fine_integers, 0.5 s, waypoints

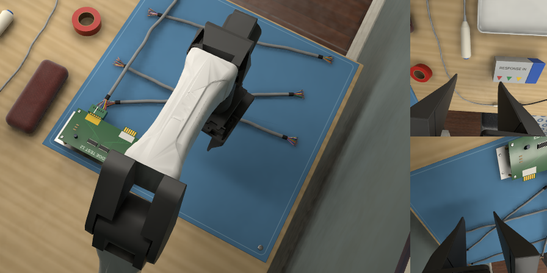R 386 -227 110, 3 1 -100, -7 100 1, 52. L 399 291 109, 7 -2 -100, 0 100 -2, 75. Camera 98 -389 989, 32 16 -93, 60 -80 7
38602,-22653,11032,-1124,31131,144,5238,39865,29101,10911,-73,30744,-334,7500

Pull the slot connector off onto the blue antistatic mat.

34541,-3898,7095,-3127,29565,-41,5238,39863,29102,10911,-73,30744,-333,7500
